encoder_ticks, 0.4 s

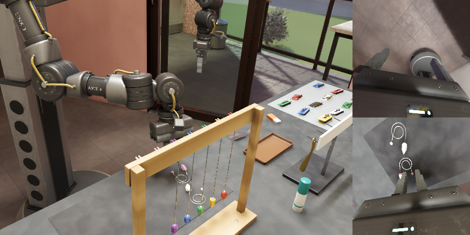R joints 21 9 -4 78 -26 -90 73, 568 -312 52, 16 -16 -97, -72 -69 0, 21. L joints 61 44 -85 79 -70 -17 121, 508 378 80, 0 0 -100, 0 -100 0, 110. Torso joints 902. Base. Camera 746 -1027 609, -21 84 -49, 96 26 4
2286,2151,2002,2935,1755,1029,2881,21,2746,2552,1076,2946,1249,1859,3423,110,902,0,0,2048

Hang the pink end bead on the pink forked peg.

2293,2145,2005,2903,1749,1041,2885,21,2746,2552,1076,2945,1249,1859,3423,110,902,0,0,2048
